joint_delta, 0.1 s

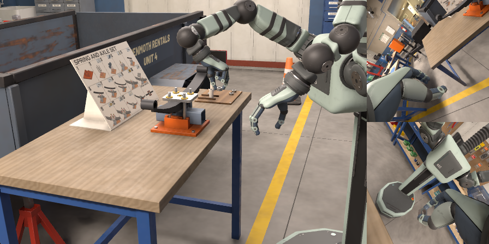R joints 126 6 33 66 -36 -101 -103, 458 -66 988, -4 0 -100, -97 25 4, 7, tips 13 26 104, 13 53 105, 6 38 52, -9 36 46. L joints 168 10 -44 117 -36 -22 -38, 433 381 998, 0 -1 -100, -97 25 0, 40, tips 37 -22 103, 17 -75 105, 6 -75 107, -11 -74 102. Torso joints 634. Base. Camera 790 1357 1388, -13 -93 -34, -99 15 -3

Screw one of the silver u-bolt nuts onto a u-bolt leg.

R489499505484506491496493t501509497i502491497m500500500r500500500 L491502506492502501505499t500500500i500501500m500501500r500499500 B516501487
